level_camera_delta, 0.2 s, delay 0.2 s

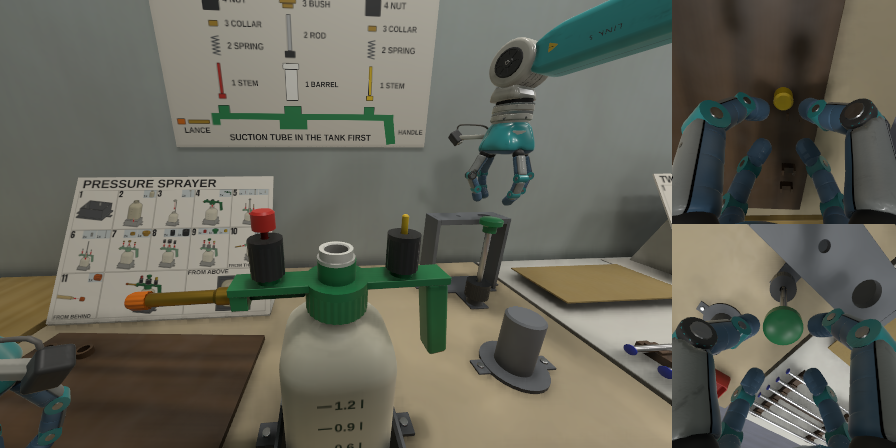R 304 80 444, 0 100 0, 100 0 1, 51, tips 0 -33 123, 32 0 123, 0 32 123, -32 0 123. L -276 243 115, 0 100 0, 75 0 -67, 34, tips 0 24 123, 24 0 123, 0 -24 123, -23 0 123. Base. Head -2 17. Camera 321, 0 30 95, 100 0 0

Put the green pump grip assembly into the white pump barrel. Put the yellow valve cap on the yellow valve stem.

R501538496500500500501t500500500i500500500m500500500r500500500 L498542500500500500499t500500499i500500500m500499500r500500500 B500500500 E500500
